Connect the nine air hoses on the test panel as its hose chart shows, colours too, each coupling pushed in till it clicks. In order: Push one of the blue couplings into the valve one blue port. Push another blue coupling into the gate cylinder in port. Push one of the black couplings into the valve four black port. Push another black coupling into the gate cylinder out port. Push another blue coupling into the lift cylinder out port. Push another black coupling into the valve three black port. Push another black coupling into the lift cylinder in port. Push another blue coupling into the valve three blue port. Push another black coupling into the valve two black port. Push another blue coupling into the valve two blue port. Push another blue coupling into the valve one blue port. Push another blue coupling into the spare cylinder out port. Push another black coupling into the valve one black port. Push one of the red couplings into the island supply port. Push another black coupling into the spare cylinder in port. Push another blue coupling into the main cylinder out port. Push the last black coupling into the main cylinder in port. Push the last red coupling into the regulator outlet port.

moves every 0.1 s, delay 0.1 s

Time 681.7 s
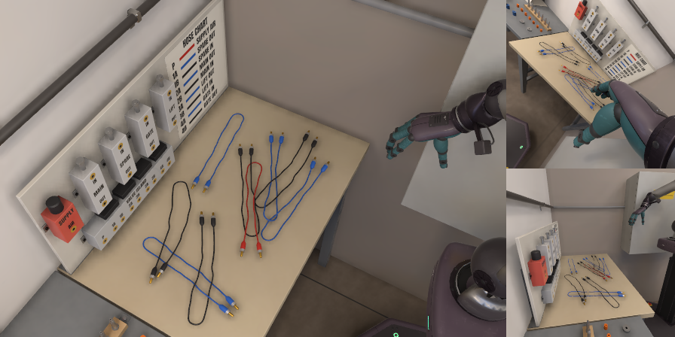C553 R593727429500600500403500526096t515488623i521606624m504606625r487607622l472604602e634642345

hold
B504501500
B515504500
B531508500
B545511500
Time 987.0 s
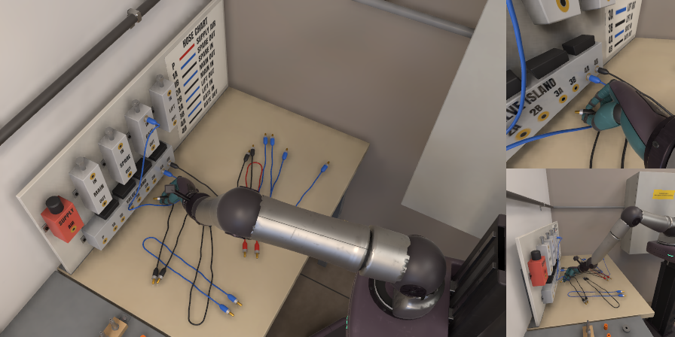C553 R435815460430571509512500599003t516533625i516557626m507545562r489542556l478542551e497710382

hold
hold
hold
R502498498500502500500t500517494i503484494r500501500
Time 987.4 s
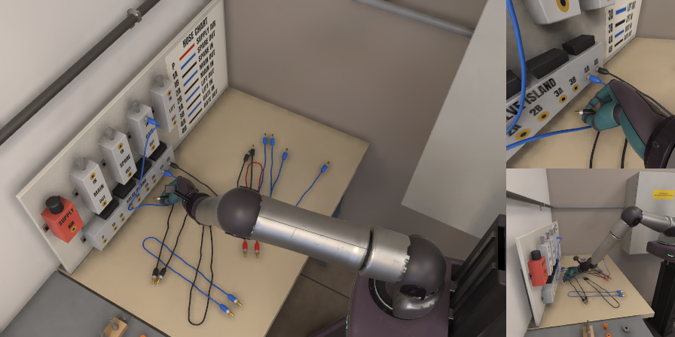C553 R435815460430571509512500599003t516533625i516557626m507545562r489542556l478542551e497710382

R503494496500504500500t500518494
R506486492500508500500
R509477489500512500500t500513496i502488496
R512472487500513500500t500510497i501491497m500500501e493500442
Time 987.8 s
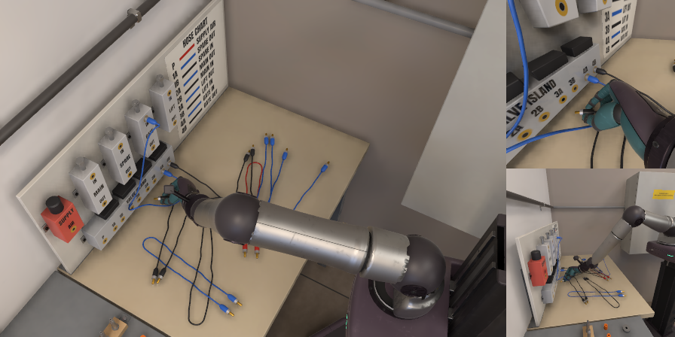C553 R436813458430571512517500599003t516534625i517557626m507545562r490543556l478542551e496710378

R514472488500512500500t500511497i501490497e496500443
R514474491t500513497i501488496
R513478494t501514496i502486495
R510485497t500510498i501490497
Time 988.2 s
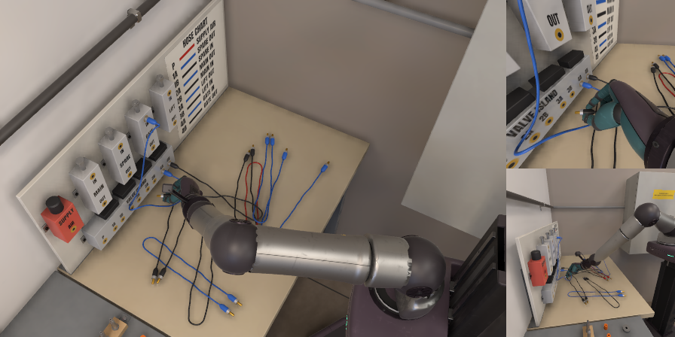C553 R440805455432571520528500596003t515534625i516557626m507545563r490543556l478542551e495708363

R507492499500501500500r500500501l501500501
Rt500510497m500499501r500499501
Rr500499501
hold
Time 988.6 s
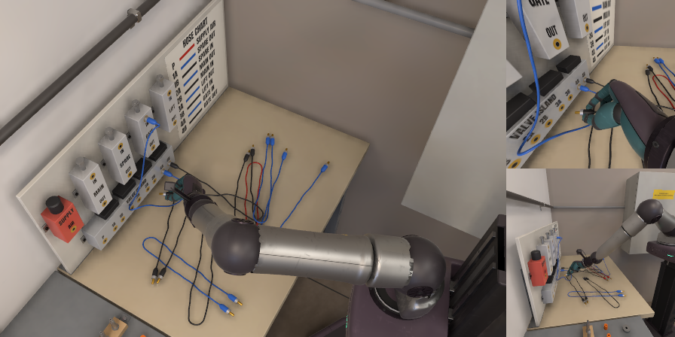C553 R442803455433571521529500596003t515534625i516558626m507545564r490542557l478542552e496705361

R501499500
hold
hold
hold
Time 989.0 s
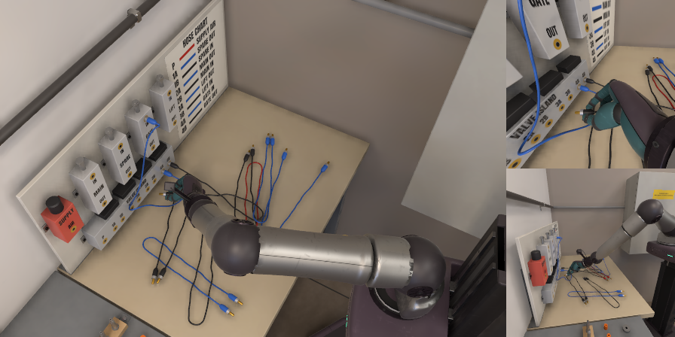C553 R442802455433571521529500596003t515534625i516558626m507544564r490542557l479542552e496705361

hold
hold
hold
hold
